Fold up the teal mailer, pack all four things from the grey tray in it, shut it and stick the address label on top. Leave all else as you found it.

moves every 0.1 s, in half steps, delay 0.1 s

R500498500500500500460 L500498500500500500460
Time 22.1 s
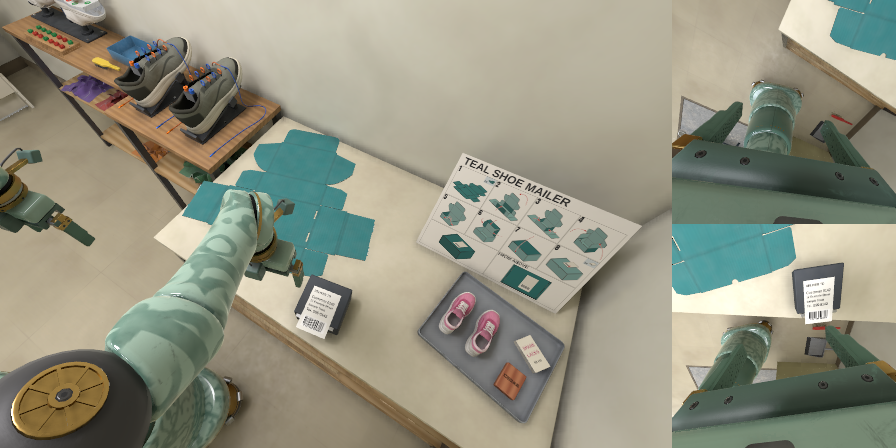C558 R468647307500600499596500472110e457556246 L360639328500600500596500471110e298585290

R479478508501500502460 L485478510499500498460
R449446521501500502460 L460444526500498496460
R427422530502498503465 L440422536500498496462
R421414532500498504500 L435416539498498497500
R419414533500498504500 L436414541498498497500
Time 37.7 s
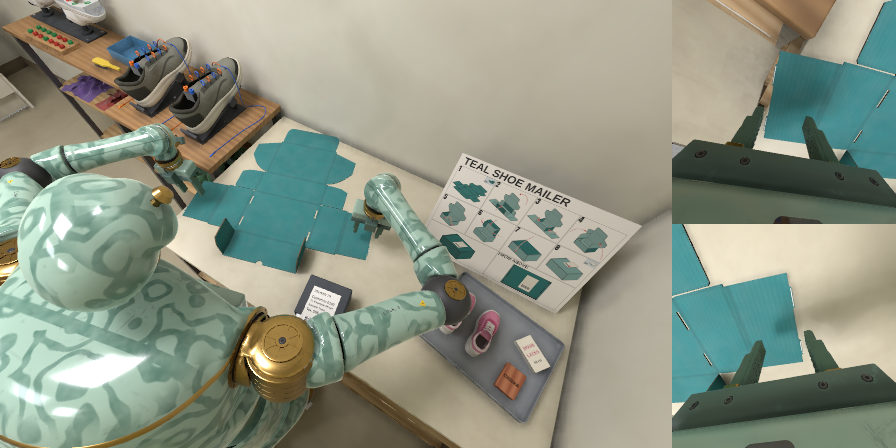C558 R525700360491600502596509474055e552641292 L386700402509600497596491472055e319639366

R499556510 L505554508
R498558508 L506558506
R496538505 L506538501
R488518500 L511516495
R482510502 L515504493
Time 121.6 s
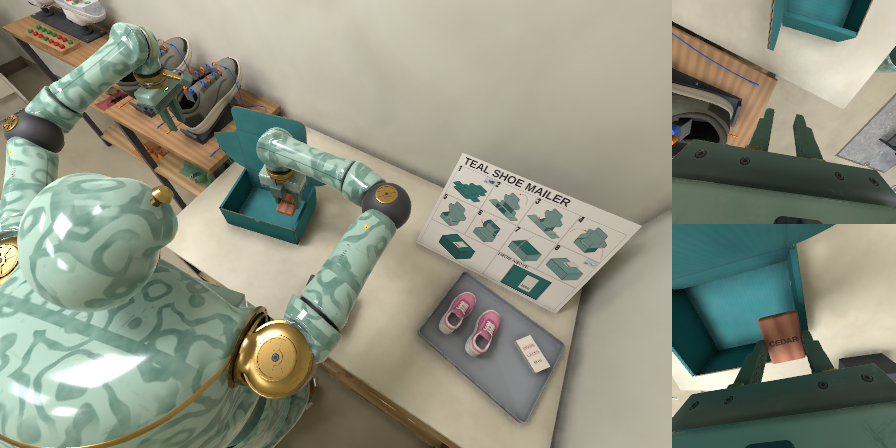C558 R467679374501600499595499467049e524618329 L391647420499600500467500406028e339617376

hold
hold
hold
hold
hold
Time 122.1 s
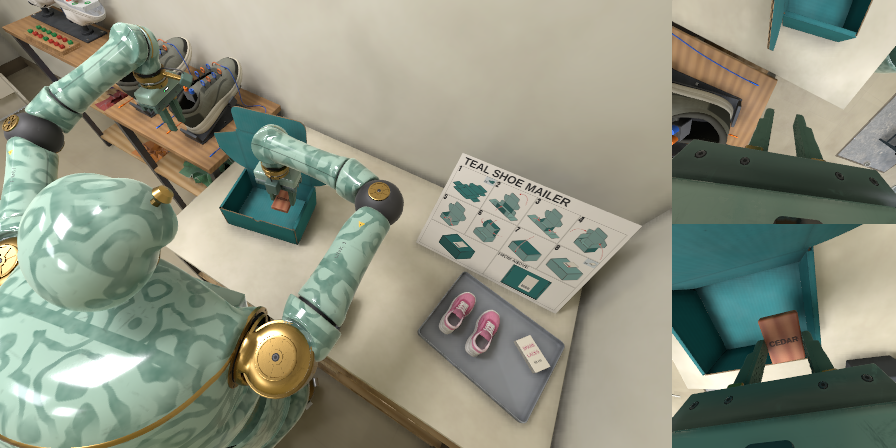C558 R465679375500600500595500468049e521618331 L391647420499600500467500406028e339617376

hold
hold
R499498498
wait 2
R505528508
R509560518
R508578516
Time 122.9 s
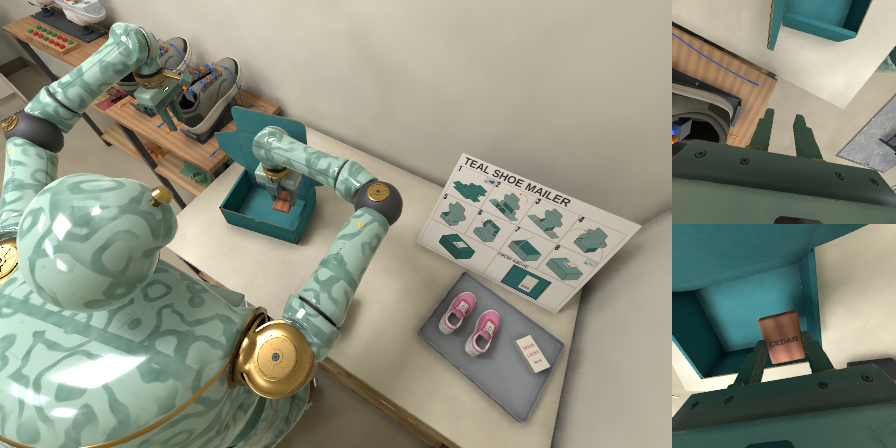C558 R466682376500600499595500468049e521619331 L391647420499600500467500406028e339617376

R504578510e497560502
R502578503
R501576502
R500566500502500499500
R502550499
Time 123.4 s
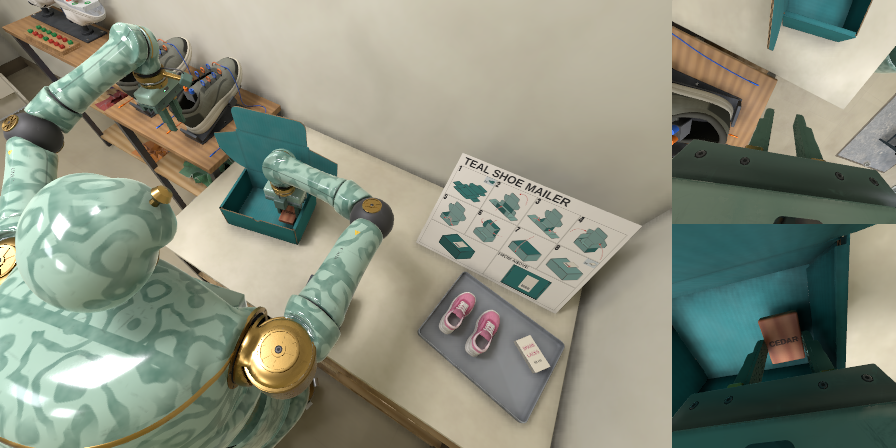C558 R467703379500600499595500468049e519634332 L391647420499600500467500406028e339617376

R501528497
hold
hold
R499502498
R499502498500500500510
R499502498500500500509
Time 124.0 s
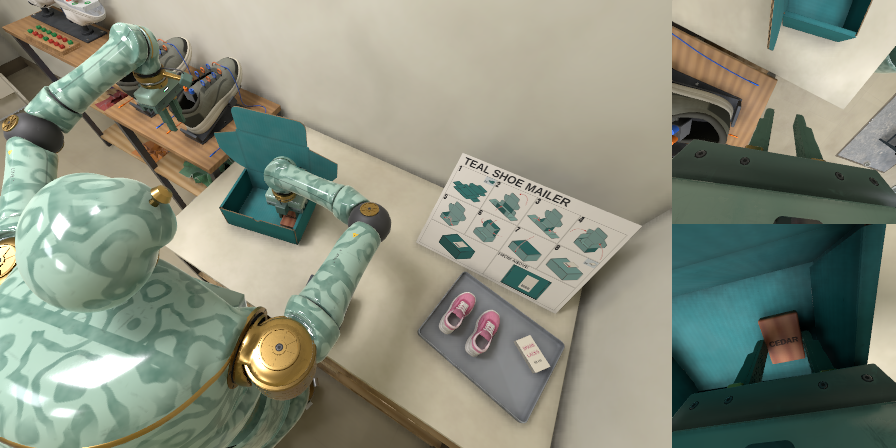C558 R467708379501600500595499468049e519638332 L391647420499600500467500406028e339617376

hold
hold
R499488498
R500442500
R502392499
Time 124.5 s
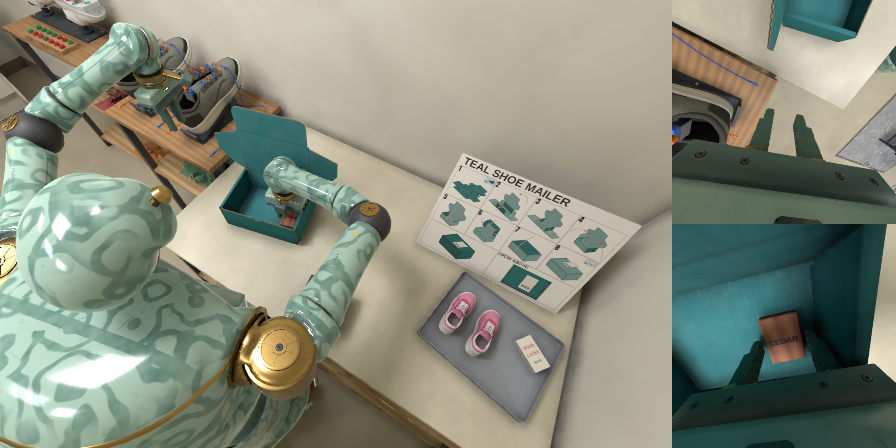C558 R467707379501600500595499468058e518638332 L391647420499600500467499406028e339617376

R508364495
R521372482500500500510
R560414460
R596458439
R616488426
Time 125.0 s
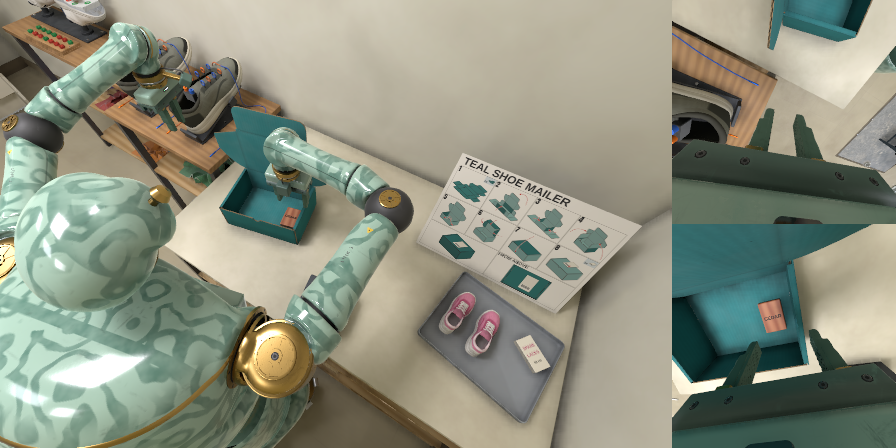C558 R475680373500600501595500468068e526620328 L391647420500600500467499406028e339616376

R619498422
R619502422499498498500
R619506422498494497500
R620508421498488497500
R620510421498484497500
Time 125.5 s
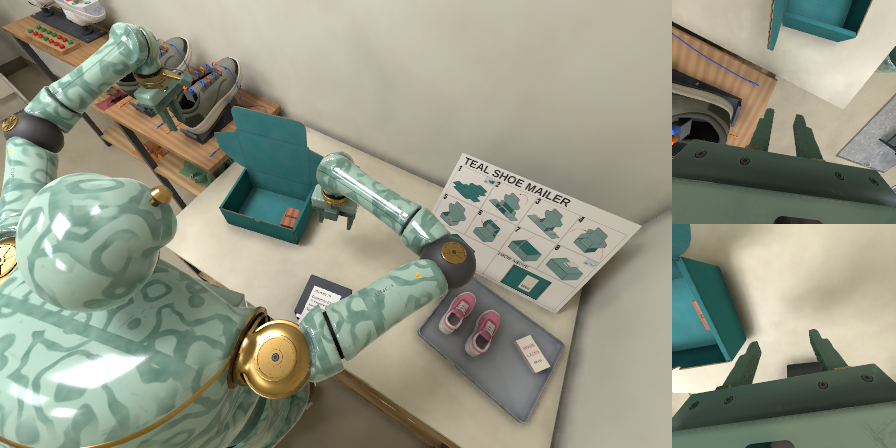C558 R505680354501600501596500471068e548621301 L391647420499600500467499406028e339617376

R620510421498482497500
R620510421498482494500
R620510421498482494500
R622510420498480494500
R622510420498480494500
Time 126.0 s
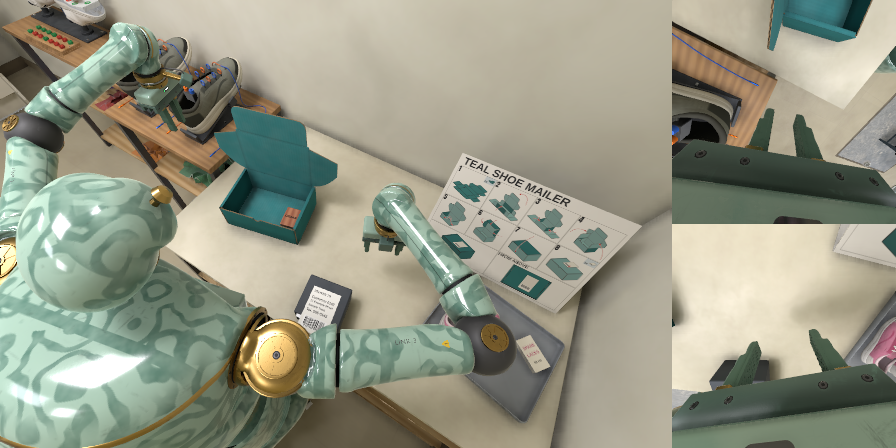C558 R535682334503600501599497487068e557626269 L391647420499600500467499406028e339617376

R619510419498482494500
R619508419500482496500
R619508419498482497500
R619510419497482495500
R619510422498482494500
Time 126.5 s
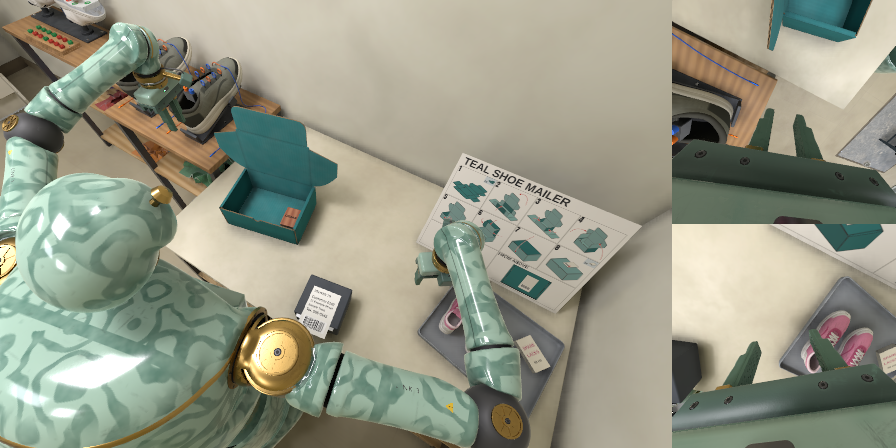C558 R565685314505600501600495504068e554627244 L391647420499600500467500406028e339617376

R619508422498482494500e485506455
R618508420500482496500e488510467
R616508421500482496500e492508479
R616508421500482496500e496504490
R616510421498482494500e502504503
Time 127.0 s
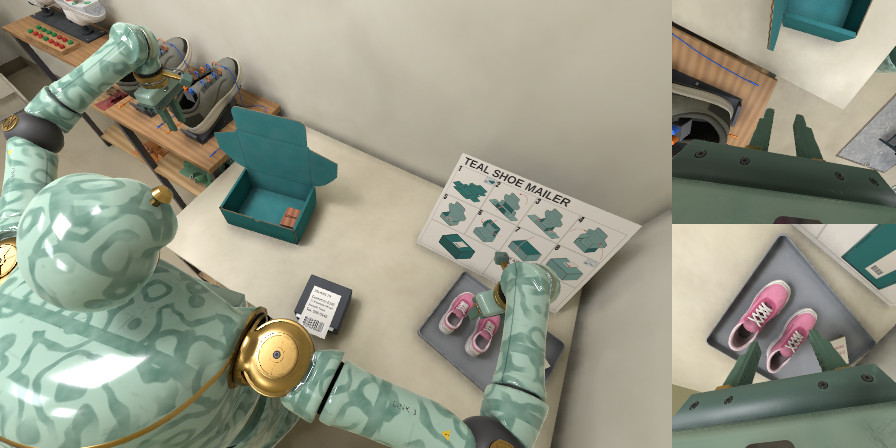C558 R595688294507600502598492520068e551629234 L391647420499600500467500406028e339616376

R616510421498484494500
R613508424500488496500
R602508430
R566504455498496497500
R530500481498498497500
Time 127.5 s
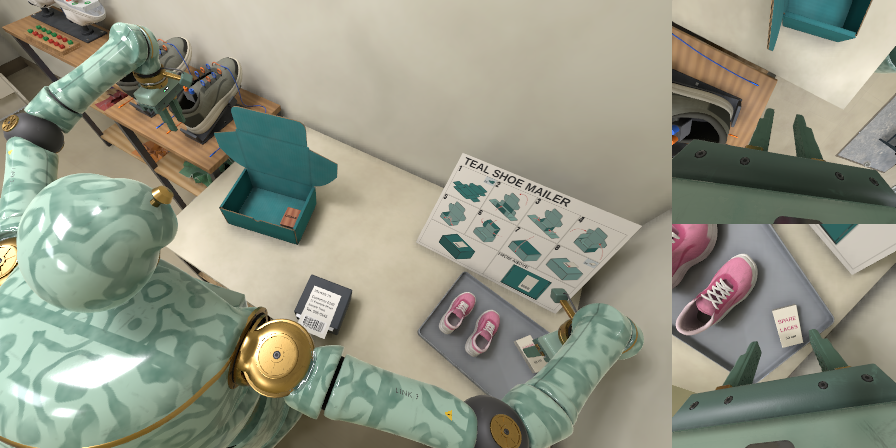C558 R623690275509600504595491531068e553629240 L391647420499600500467500406028e339617376

hold
hold
hold
R500500500
hold
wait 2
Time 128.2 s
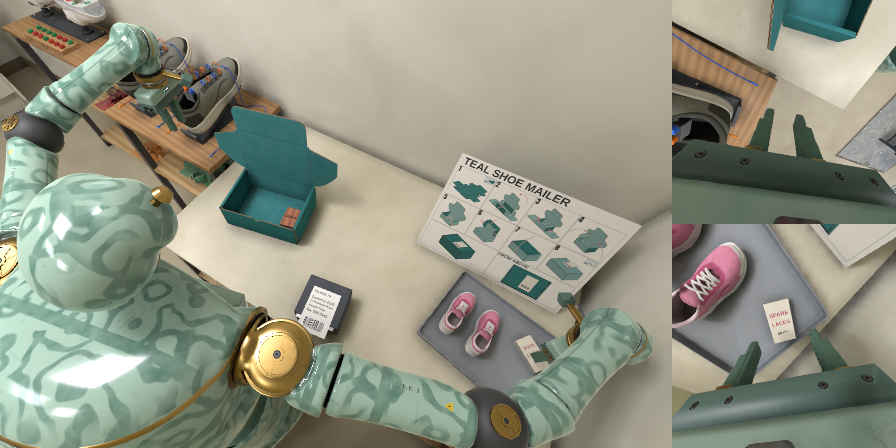C558 R625690274510599503594490531068e554629243 L391647420499600500467500406028e339617376

R498500501
hold
R499500498
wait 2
R498540501
R498580501
R501588502
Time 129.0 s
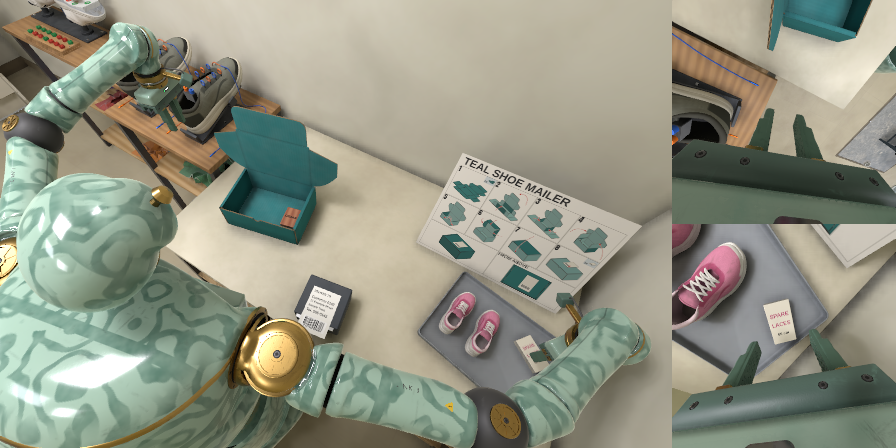C558 R624693274510599503594490531068e554629243 L391647420499600500467500406028e339617376

R504570502
R501540502
R500512500
hold
R500498500502502499496
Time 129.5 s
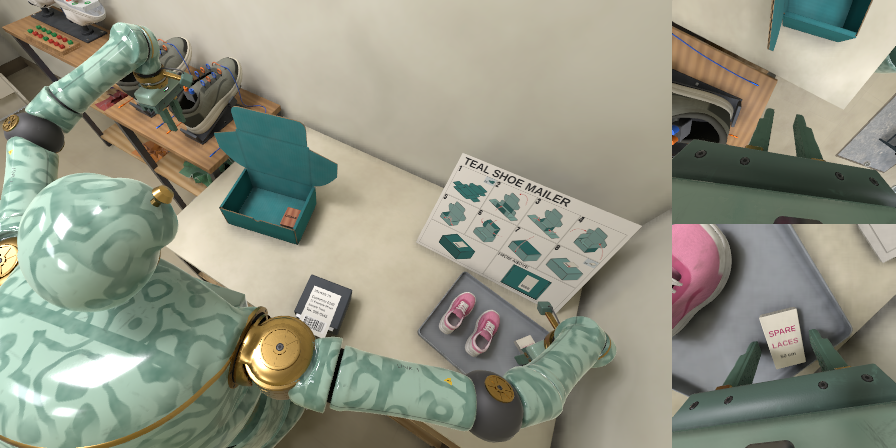C558 R625708275510599503595490531068e556631249 L391647420499600500467500406028e339617376

hold
R501498497500500500496
hold
R499498498500500500496
hold
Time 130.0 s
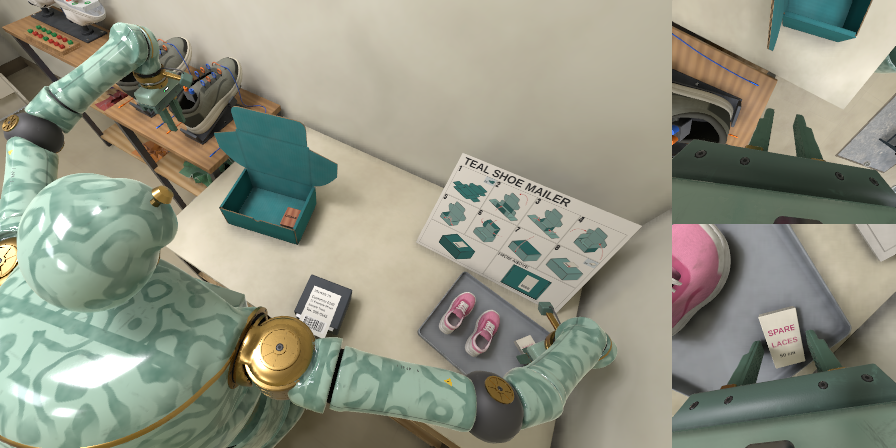C558 R625708275510599503595490530060e556631249 L391647420499600500467500406028e339617376

R500500500500500500496
hold
R500500500499500498496
R499498498
R499498498500500500496
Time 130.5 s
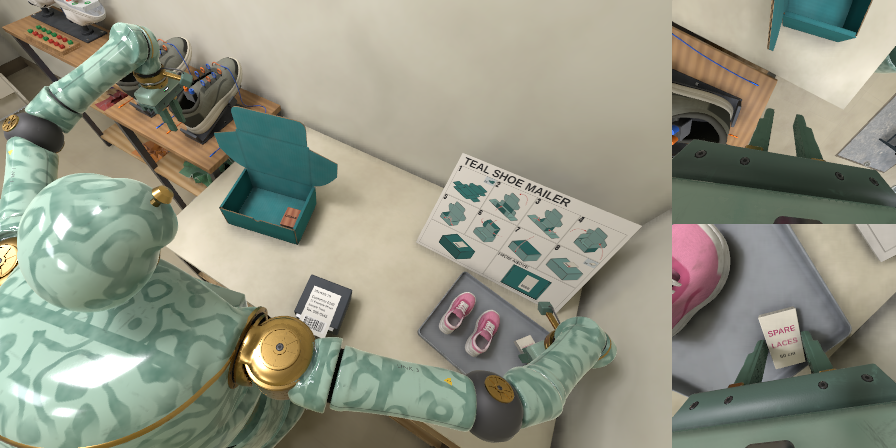C558 R625708275510599503595489530048e556631249 L391647420499600500467500406028e339617376

hold
R500500500500500500496
hold
R500498500500500500496
hold
R499498498500500500505
hold
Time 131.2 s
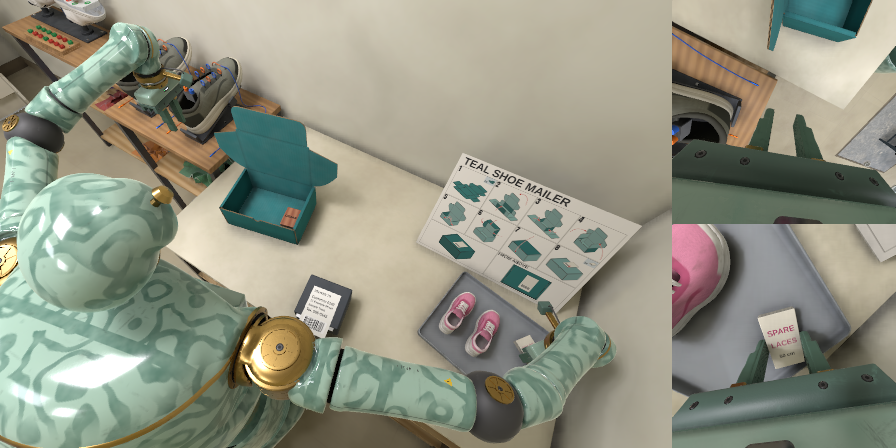C558 R625708275510599503595489530044e556631248 L391647420499600500467500406028e339617376

hold
R495444503501500502500
R487392509
R455390526
R421422548500502500500e482498442
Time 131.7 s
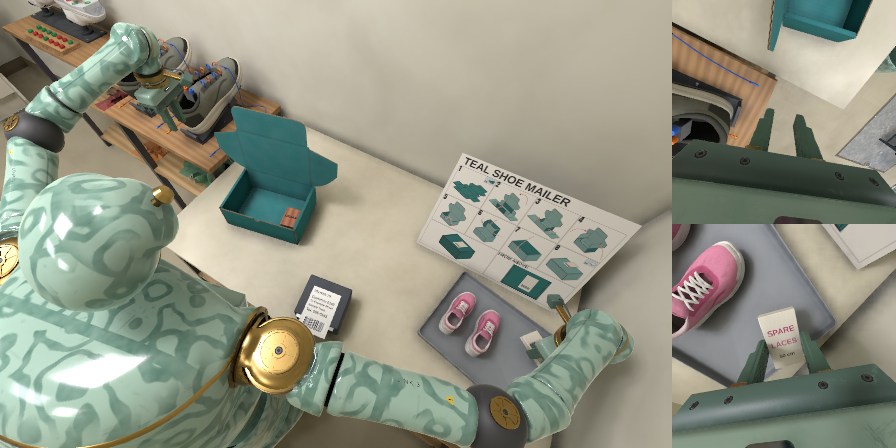C558 R623694276510599503595489530044e554629244 L391647420499600500467500406028e339617376

R397454566501510502500e484504453
R386476575500518504500e489504471
R380488576502522506500e495500489
R377492576502522506500
R376492577502522506500
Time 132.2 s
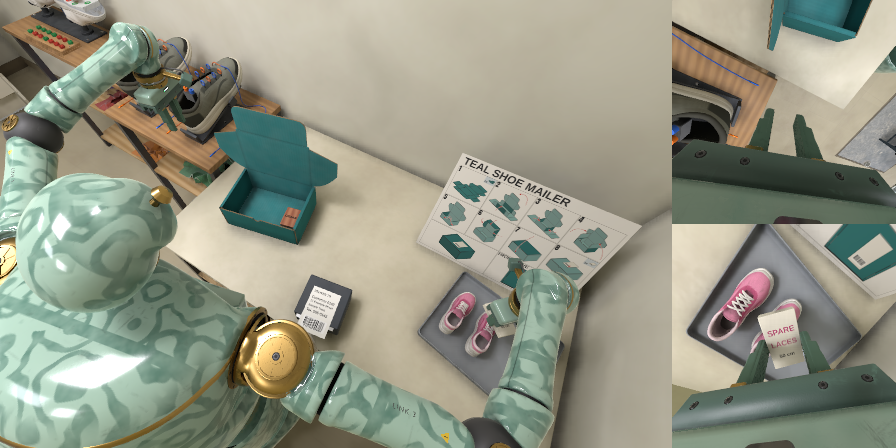C558 R596686294509600502598490518044e551629233 L391647420499600500467500406028e339616376

R377490578500522507500
R377490578501524509500
R377490578503524508500
R374490578502522506500
R374490578502522506500
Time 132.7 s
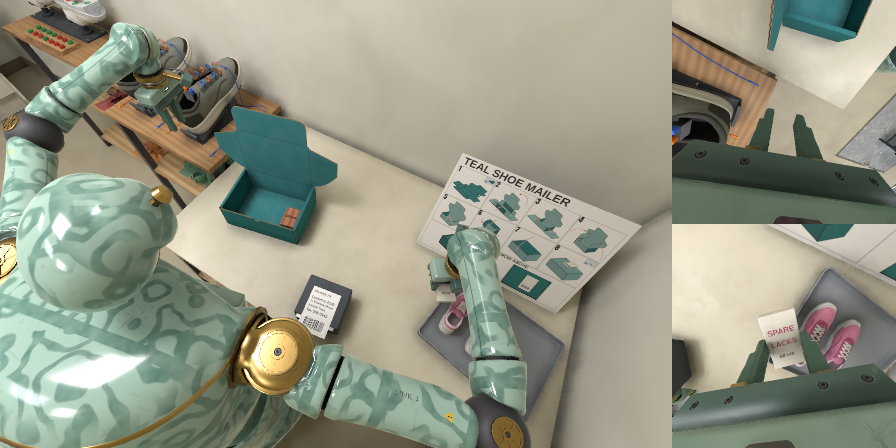C558 R565683313506600501600494498044e553627240 L391647420499600500467499406028e339617376

R374490578500522507500
R374490578502522506500e515496597
R374490578502522506500e508490609
R376488574502522506500e499486614
R375490575502522506500
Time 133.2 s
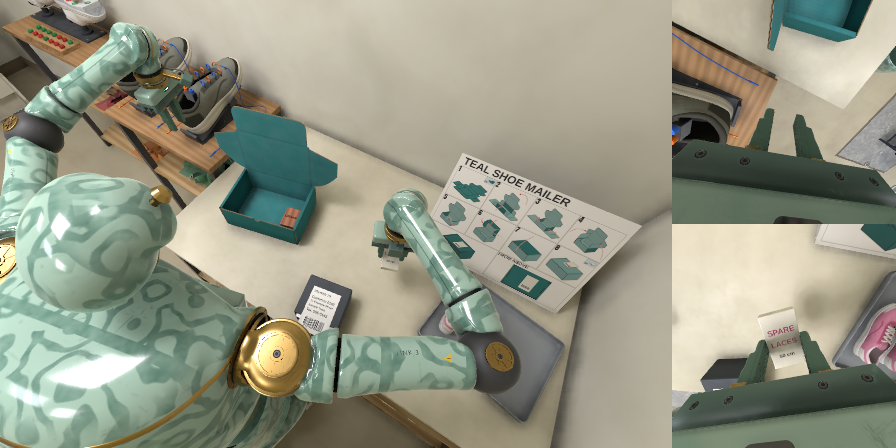C558 R534681333502600500598498478044e557627263 L391647420499600500467500406028e339616376

R375488575500518504500
R375488575500510504500
R376490577
R375494575
R376496574
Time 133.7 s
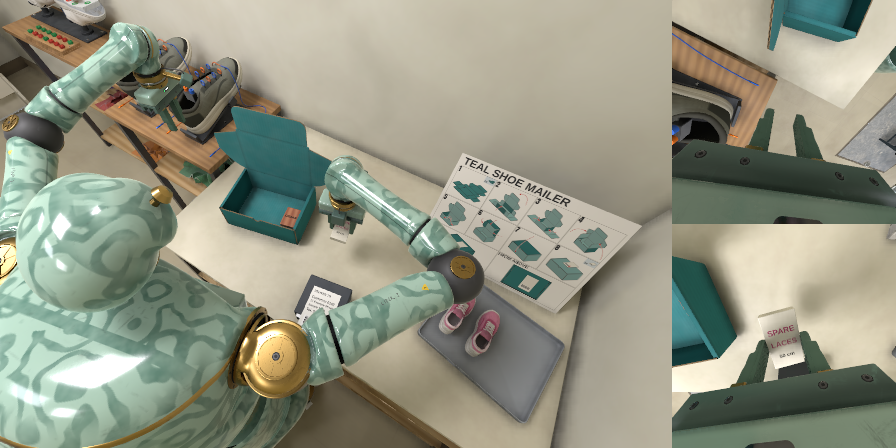C558 R503678353501600499595499468044e551623296 L391647420499600500467500406028e339616376

R376498574501500502500
R376500574
R378502573
R388502566
R426502545
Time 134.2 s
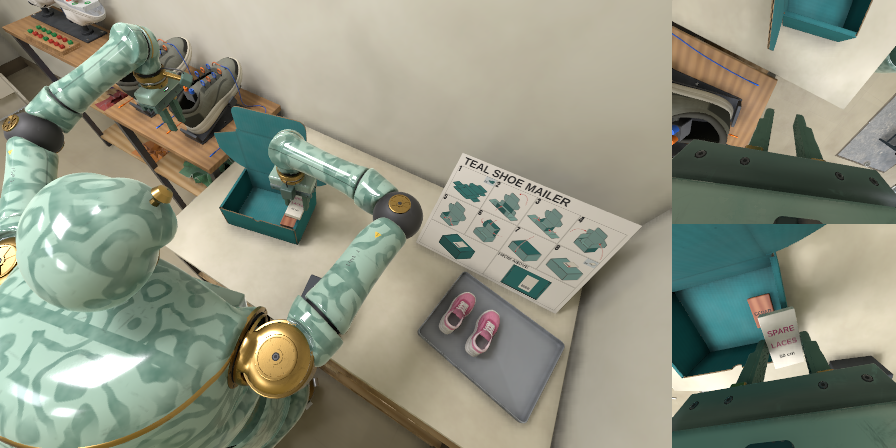C558 R473679372501600499595499468044e529620325 L391647420499600500467500406028e339616376

R467500519
hold
hold
hold
hold
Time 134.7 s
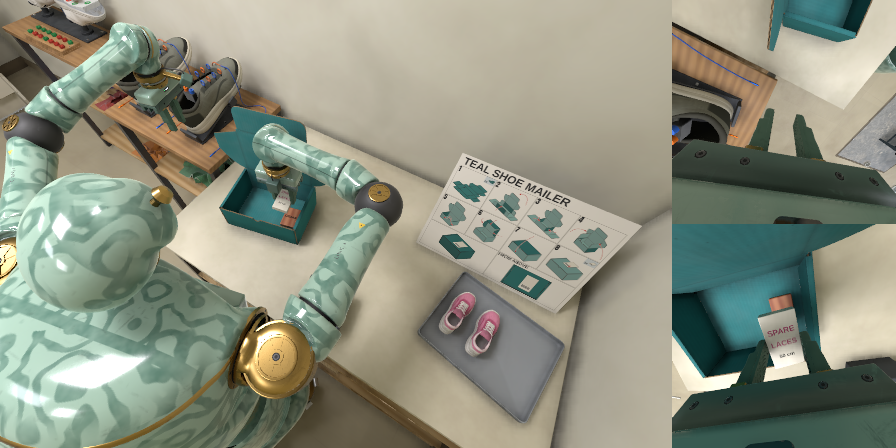C558 R466679377500600500595500468044e521620331 L391647420499600500467500406028e339616376

R502534506
R505570511
R504592510
R503588505
R501576502
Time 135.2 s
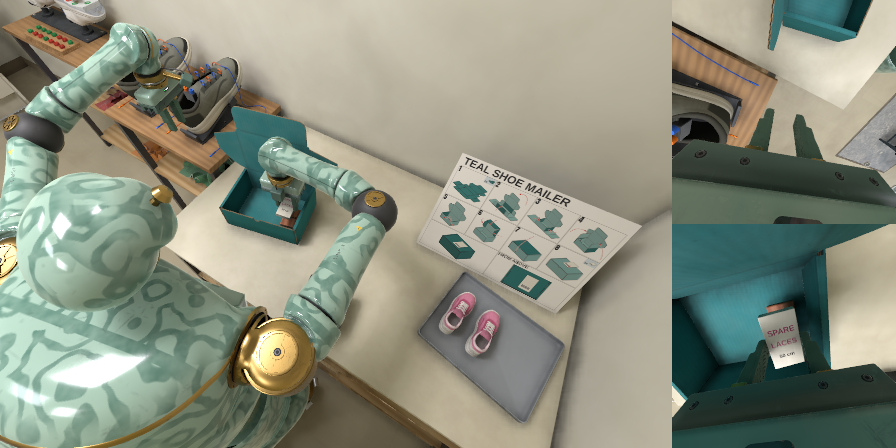C558 R467695379500600499595500468044e520631332 L391647420499600500467499406028e339617376

R500558500
R499534498e499530498
hold
hold
R500496500
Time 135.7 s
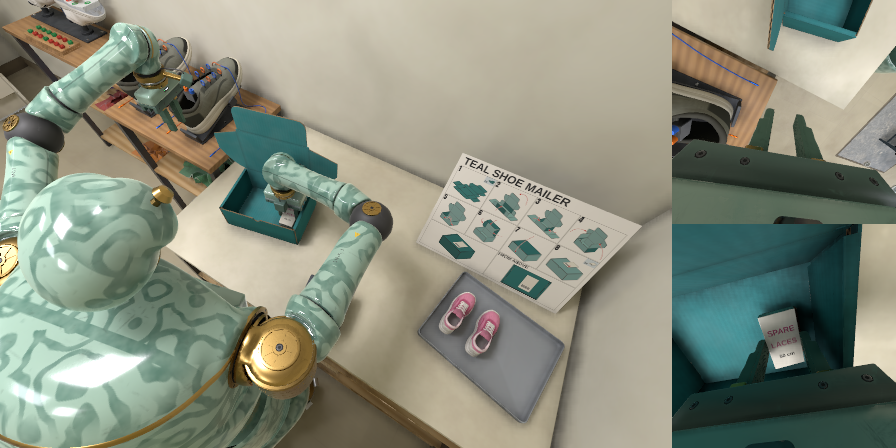C558 R467704379500600500595500468044e519637332 L391647420499600500467499406028e339617376

R500498500500500500510
R500498500500500500509
hold
hold
R499490498
R499442498
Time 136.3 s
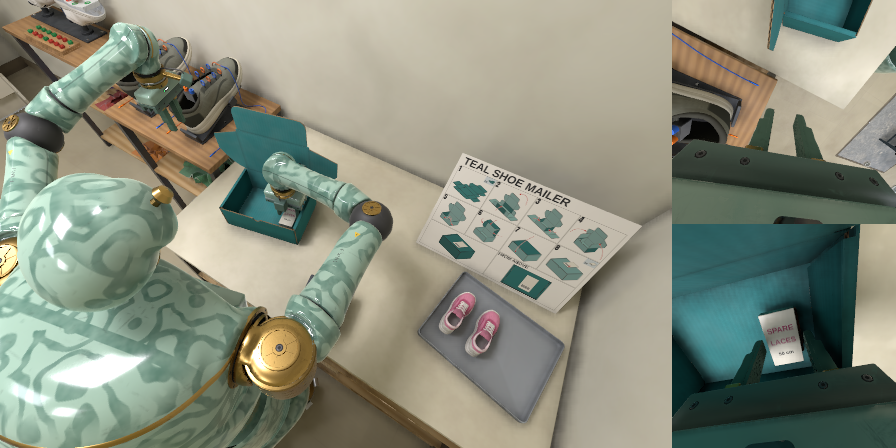C558 R467703379500600500595500468053e519636332 L391647420499600500467500406028e339617376

R502392496
R524380482
R551400465500500500511
R583440445
R607478430
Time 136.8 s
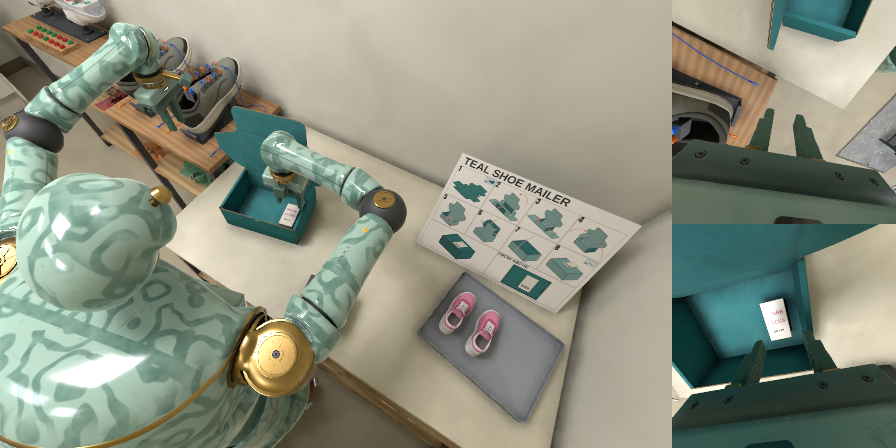C558 R471682375500600501595500468057e525622329 L391647420500600500467499406028e339617376

R620498421497506499500
R622502420497510499500
R619504419499514498500
R619508419499518498500
R621508418499518498500
